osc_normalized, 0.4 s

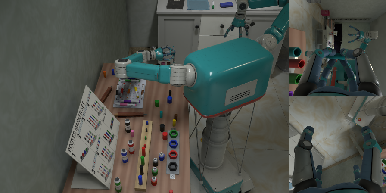R 341 -320 225, 0 0 -100, 31 95 0, 126, tips 0 -73 123, 72 0 123, 0 72 123, -72 0 123. L 448 85 151, -14 -99 -10, 69 -16 70, 19, tips 0 16 122, 15 0 122, 0 -16 122, -16 0 122. Base. Camera -950 879 1259, 68 -28 -68, -41 -91 -4

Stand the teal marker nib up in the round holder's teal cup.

[0.000, 0.000, 0.000, 0.000, 0.000, 0.000, -1.00, 0.000, 0.000, 0.000, 0.000, 0.000, 0.000, 0.000, 0.000, 0.000, 0.000, 0.000, 0.000, 0.001, -0.007, -0.021, -0.034, 0.014, 0.007, 0.93, 0.000, 0.000, 0.000, 0.000, 0.000, 0.000, 0.000, 0.000, 0.000, 0.000, 0.000, 0.000, 0.000, 0.000, 0.000]
